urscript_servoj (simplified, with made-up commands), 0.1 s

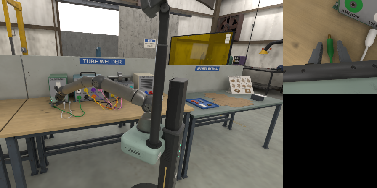R joints -12 68 -5 46 -15 23 26, 896 119 26, 70 -4 -71, -4 -100 0, 32. Torso joints 519. Base. Camera -348 832 530, 46 -84 -28, -87 -49 5
servoj([-0.2163, 1.1869, -0.0956, 0.8071, -0.2543, 0.3987, 0.4547])
rq_move(181)
set_torso([0.519])
set_base([0.000, 0.000, 0.0000])

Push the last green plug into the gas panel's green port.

servoj([-0.2160, 1.2128, -0.0989, 0.7826, -0.2540, 0.3961, 0.4583])
set_base([0.000, 0.000, -0.0001])
